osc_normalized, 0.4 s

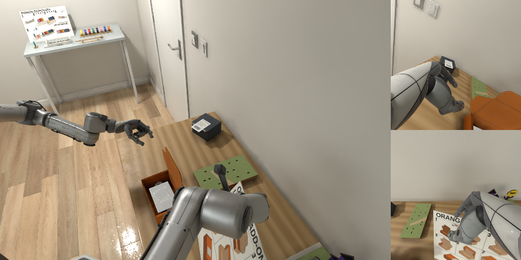R 742 -313 315, -1 58 -81, 93 -29 -22, 24, tips 14 23 134, 16 79 136, 7 47 80, -11 43 71. L 615 214 170, 41 -78 -48, -88 -48 3, 24, tips 14 -23 134, 17 -78 135, 7 -47 80, -11 -44 71. Base. Camera 497 -608 908, 30 69 -66, 90 -43 -4

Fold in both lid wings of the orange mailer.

[-0.286, 0.298, -0.185, 0.373, -0.268, 0.011, 0.55, 0.000, 0.000, 0.000, 0.000, 0.000, 0.000, 0.000, 0.000, 0.000, 0.000, 0.000, 0.000, 0.152, -0.219, 0.050, -0.121, -0.082, -0.298, 0.55, 0.000, 0.000, 0.000, 0.000, 0.000, 0.000, 0.000, 0.000, 0.000, 0.000, 0.000, 0.000, 0.000, 0.000, 0.000]
